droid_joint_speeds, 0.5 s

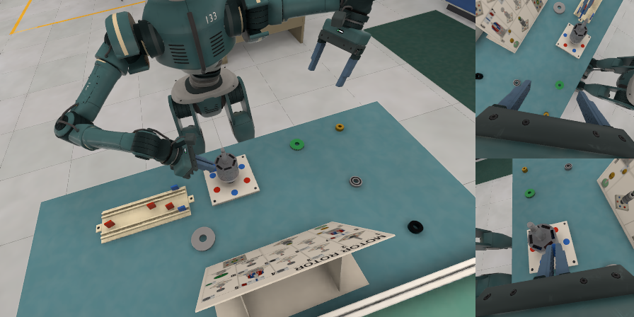R joints 60 44 -63 103 -84 68 -41, 456 -72 974, 0 65 -76, 100 1 0, 6. L joints 92 74 -64 106 -66 96 -33, 412 302 1159, 13 -40 -91, -95 -31 0, 90. Torso joints 423. Base. Camera 935 -53 1591, -61 9 -79, 28 95 -11

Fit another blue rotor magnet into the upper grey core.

[0.04, -0.22, -0.07, -0.05, -0.15, -0.04, 0.18, 1.00, 0.00, 0.00, 0.00, 0.00, 0.00, 0.00, 0.00, 0.18, 0.000, 0.000, 0.000, 0.000]
